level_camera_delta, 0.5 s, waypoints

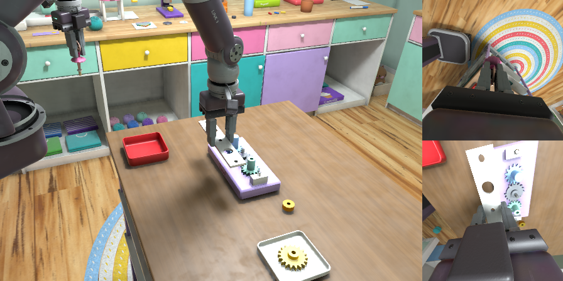R 35 477 751, 0 100 0, 93 0 37, 37. L -390 382 1065, 1 100 0, 61 0 79, 14. Base. Camera 594, 1 54 84, 100 -3 0

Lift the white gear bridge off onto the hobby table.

R460575485499500501490 L500499500500500500495 B500500500
